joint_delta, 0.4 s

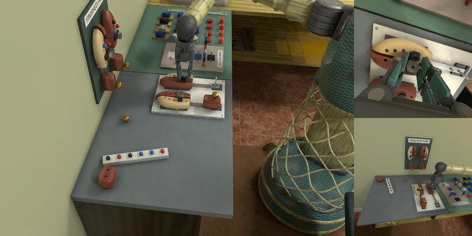R joints 97 102 81 121 -93 -89 165, 467 -625 80, 0 0 -100, -56 83 0, 30. Torso joints 591. Base. Camera 1351 99 953, -53 -46 -71, -66 75 2

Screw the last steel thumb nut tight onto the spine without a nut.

R500500499499501500474505 B500500500
